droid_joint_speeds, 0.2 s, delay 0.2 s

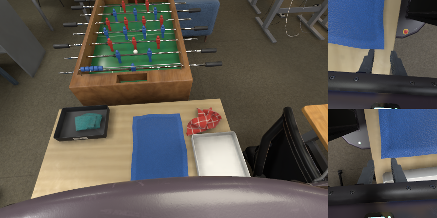R joints 13 51 -97 122 -15 -70 18, 101 -117 71, 5 0 -100, 100 0 5, 34. L joints -6 55 -80 123 4 -68 -9, 103 131 71, 5 0 -100, -100 1 -5, 33. Torso joints 878. Base. Camera 120 -10 815, 53 -4 -85, -8 -100 0

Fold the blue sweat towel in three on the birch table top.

[-0.01, -0.03, 0.01, -0.05, -0.01, 0.01, 0.00, 0.69, -0.02, -0.01, 0.03, -0.04, -0.03, 0.04, 0.01, 0.70, 0.000, 0.000, 0.000, 0.00]
